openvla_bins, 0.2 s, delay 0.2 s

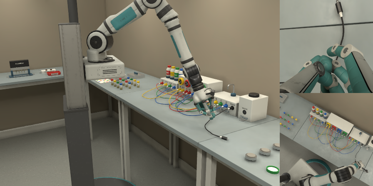R 361 119 1390, 40 92 1, -77 33 55, 18, tips 0 30 93, 15 -5 146, -2 -7 133, 7 -11 111, -15 -5 146. Base. Camera 578, -3 -96 -27

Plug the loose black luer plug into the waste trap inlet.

132 146 112 120 151 114 35 128 128 128 128 128 128 128 128 128 128 128 128 128 128 128 128 128 128
